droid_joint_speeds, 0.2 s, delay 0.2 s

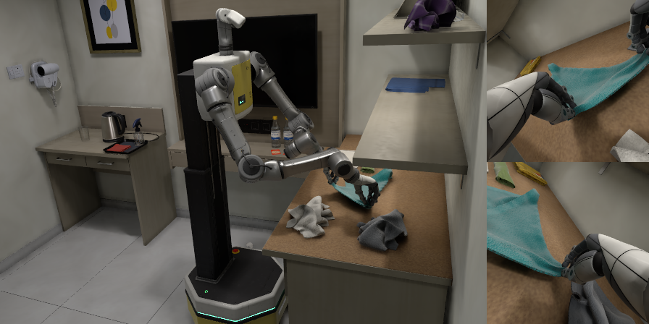R joints 28 24 -27 84 43 -55 -13, 703 -167 69, 8 7 -99, 75 66 10, 1, tips 19 51 133, 25 69 135, 6 67 136, -11 63 132. L joints 39 7 -73 91 4 -114 119, 536 -27 84, 3 2 -100, -73 -68 -4, 0, tips 18 -46 134, 28 -59 135, 7 -65 136, -11 -56 132. Torso joints 865. Base. Camera 884 -1787 887, -37 85 -36, 92 38 -7

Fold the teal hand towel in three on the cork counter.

[0.00, 0.00, 0.00, 0.00, 0.00, 0.00, 0.00, 1.00, 0.000, 0.000, 0.005, 0.000, 0.000, 0.000, 0.000, 0.000, 0.000, 0.000, 0.000, 0.000, 0.00, 0.00, 0.00, 0.00, 0.00, 0.00, 0.00, 1.00, 0.000, 0.000, 0.000, 0.000, 0.000, 0.000, 0.000, 0.000, 0.000, 0.000, 0.000, 0.000, 0.000, 0.000, 0.000, 0.00]
